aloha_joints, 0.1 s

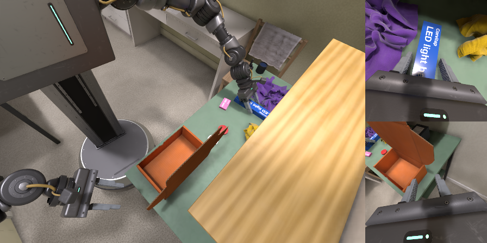R joints 55 36 -76 124 -37 -42 -95, 484 -32 188, 48 63 -62, 80 -60 0, 45. L joints -6 70 -24 74 -11 -5 -101, 461 703 21, 68 15 -72, 21 -98 0, 69. Torso joints 731. Base. Camera 628 54 720, -38 35 -86, 60 80 6
[-0.107, 1.215, -0.422, 1.291, -0.199, -0.095, -1.764, 0.63, 0.960, 0.629, -1.332, 2.162, -0.651, -0.739, -1.655, 0.41, 0.731, 0.000, 0.000, 0.000]

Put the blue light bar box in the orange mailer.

[-0.101, 1.210, -0.425, 1.286, -0.200, -0.095, -1.768, 0.63, 0.959, 0.629, -1.332, 2.161, -0.650, -0.739, -1.657, 0.41, 0.731, 0.000, 0.000, 0.000]
